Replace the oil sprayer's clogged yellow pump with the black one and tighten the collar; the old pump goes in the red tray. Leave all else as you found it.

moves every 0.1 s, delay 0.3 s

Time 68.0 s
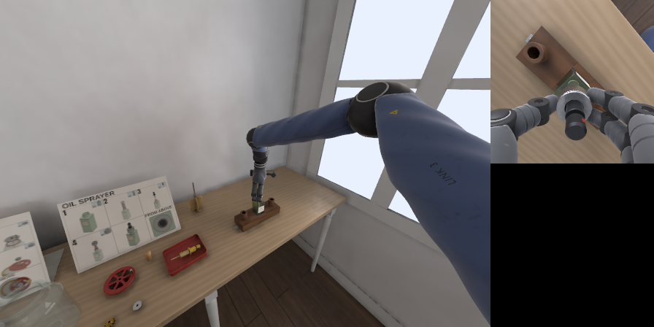C526 R519641435500600500463500407035t500471676i515529677m485528678e575515345

R499499498500544499500
R499499498500546500500
R499499498500549500500
R499499498500551500500e502520505
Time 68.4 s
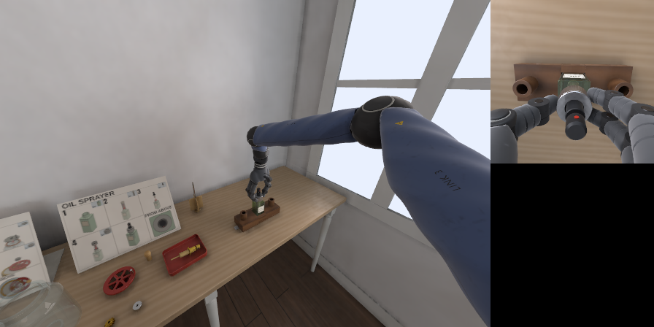C526 R520641435500600501411500455035t500471676i515529677m485529677e580523346

R498499498500552500500
R498499498500552500500
R498499498500552500500e500519504
R498499498500552500500
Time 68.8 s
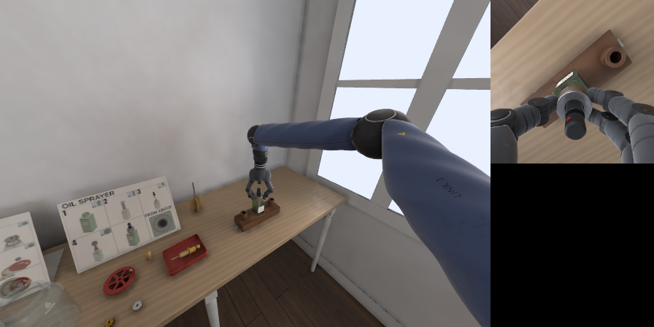C526 R519641434500600501403500526035t500471676i515529677m485529678e583530348

R498498498500552500500
R498498498500550500500
R498499498500544500500e495504502
R498498499500536500500t500525491i500479494e490487500
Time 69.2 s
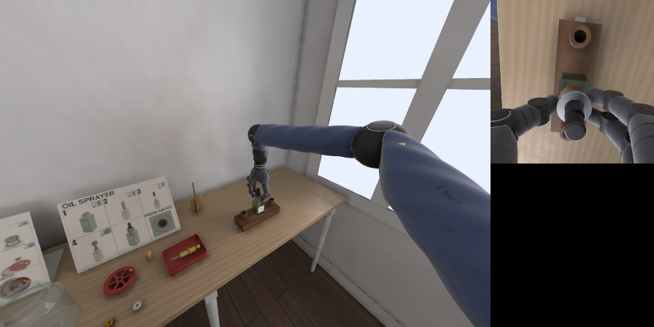C526 R519641434500600500448499586035t500471676i515529677m485529678e585537349

R497498498500524500500t500512496i500490497m500490497e489485500
R498498498500511500500t500499500i500500501m500500501
Rt500498500i500501500m500501500
R500499499t500497500i500503500m500503500
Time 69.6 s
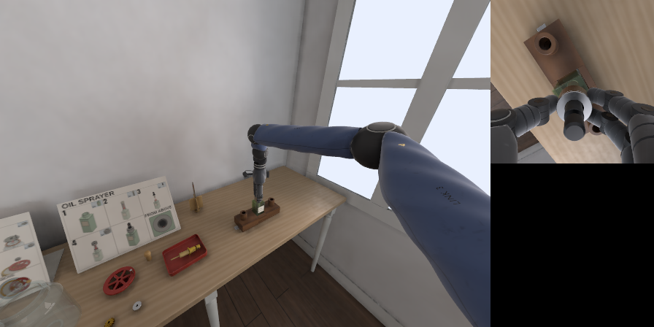C526 R519641434500600500506500600035t500471676i515529678m485529678e585538349

Rt500497500i500504500m500504500
Rt500494500i500506500m500506500
Ri500506500m500506500
Rt500496500i500503500m500504500
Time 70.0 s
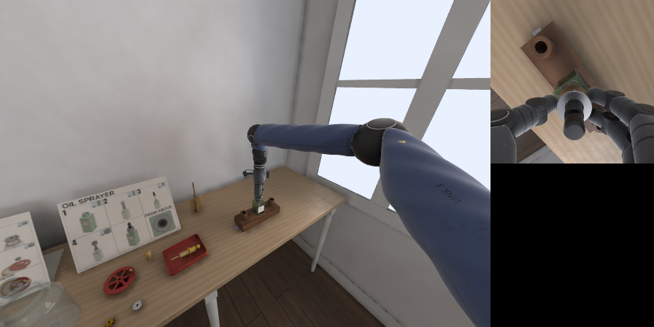C526 R519641434500600500511500599041t500468676i515532678m485532678e585535349

Rt500498500
hold
R499499499500491500500e492494501
R499499499500477500500
R499498499500463500500e491486499
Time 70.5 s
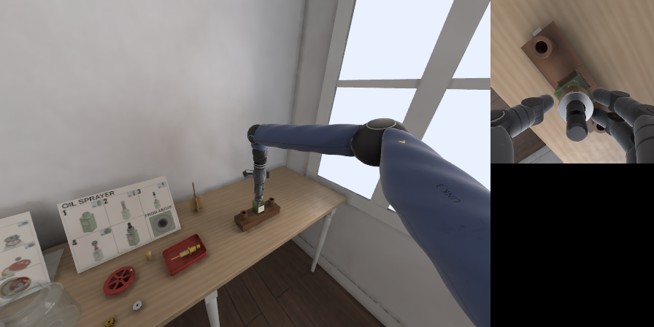C526 R519641434500600500511500599052t500463676i515538678m485537678e585536349

R500498499500453500500
R500498500500448500500
R500499500500447500500m500499500e487485499
R500499500500447499500
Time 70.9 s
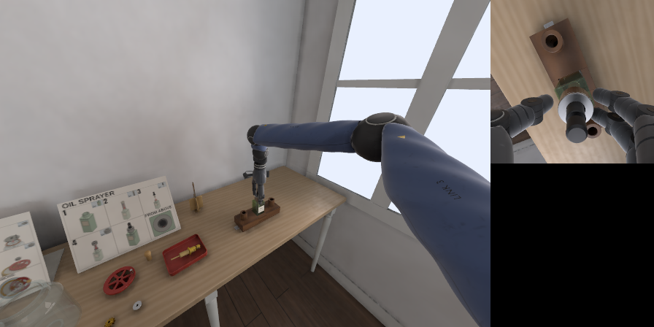C526 R519641434500600500481500598053t500462676i515537678m485538678e583531348

R499498500500447500500
R499499500500447500500e485483497
R500498501500446500500
R499498500500445500500
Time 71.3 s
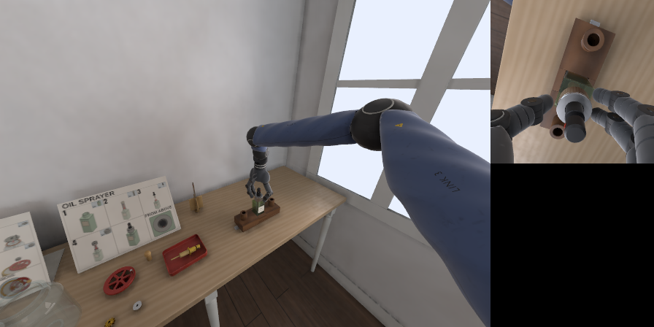C526 R520641434500600500418500557053t500462676i515537678m485537678e580523347

R499498500500443500500e481483496
R499499500500442500500
R498498501500442500500
R498498501500442500500e477483495
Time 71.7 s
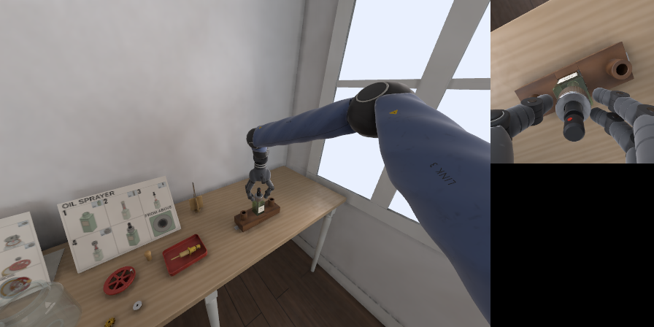C526 R520641434500600500402500480052t500462676i515537678m485537678e574514345

R498499499500442500500
R498499499500442500500
R498499499501445500500
R498498499501449501500
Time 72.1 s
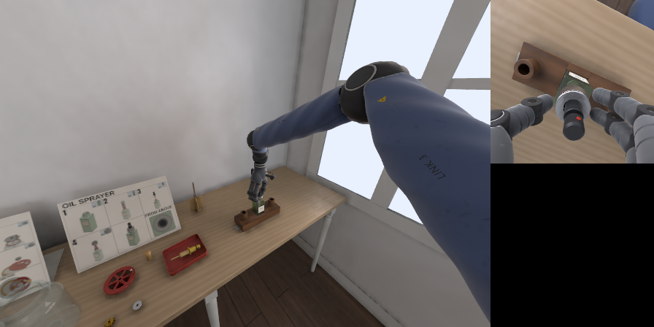C526 R519641435500600499450500413052t500462676i515537678m485537678e565506342

R499498499500451501500e489497498
R499499499500451500500e495503501
R499499499500453500500e500505502
R499498498500460500500e506507504
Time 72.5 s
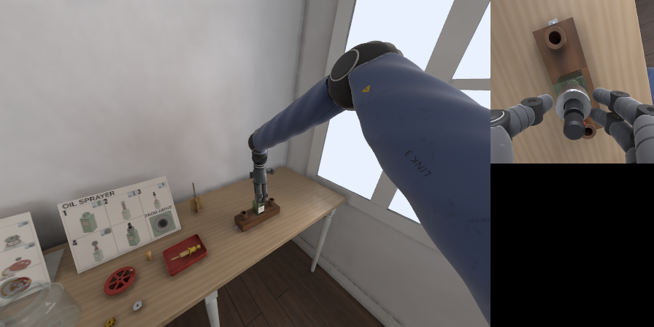C526 R519642435500600500529500404052t500462676i515537678m485537678e557499339

R499498498500469500500t500504500i500495500m500495500e509510505
R499499499500483500500t500511500i500488500m500488500
Rt500508500i500492500m500493500
Rt500507499i500494499m500494499
